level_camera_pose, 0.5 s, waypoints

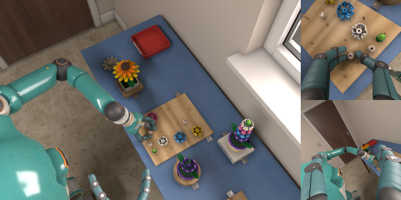R -121 796 196, -22 7 97, 89 43 17, 126, tips 0 -75 146, 12 74 147, -12 74 147. L -65 1205 489, 53 85 -1, -35 21 -91, 21, tips 0 19 145, 12 -18 146, -12 -18 147. Base. Camera 2014, -5 88 47, 100 5 0
R470699299478507597589543517126t500500500i500500500m500500500 L484801372553585499465521409021t500500500i500500500m500500500 B500500500

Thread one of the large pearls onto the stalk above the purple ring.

L484801372553585499465521409008t500493499i500507499m500508499
